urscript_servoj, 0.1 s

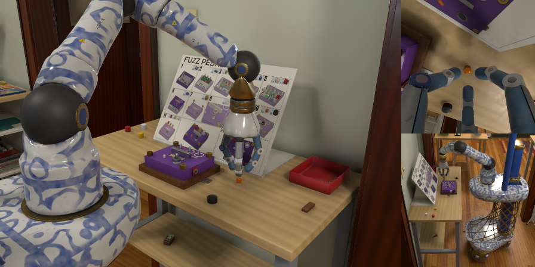R joints -30 50 -68 114 57 58 26, 448 -149 41, 0 0 -100, -5 -100 0, 26, tips 0 -21 146, 18 10 146, -18 10 146. Torso joints 532. Base. Camera -272 -591 432, 74 58 -34, 62 -78 0
servoj([-0.5157, 0.8787, -1.1845, 1.9969, 0.9936, 1.0131, 0.4517])
rq_move(208)
set_thumb([0.000, -0.021, 0.146])
set_index([0.018, 0.010, 0.146])
set_middle([-0.018, 0.010, 0.146])
set_torso([0.532])
set_base([0.000, 0.000, 0.0000])

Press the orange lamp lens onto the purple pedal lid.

servoj([-0.5010, 0.8942, -1.1529, 2.0069, 1.0208, 0.9847, 0.4350])
rq_move(221)
set_thumb([0.000, -0.018, 0.145])
set_index([0.013, 0.008, 0.144])
set_middle([-0.014, 0.008, 0.144])
set_base([0.000, 0.000, 0.0001])
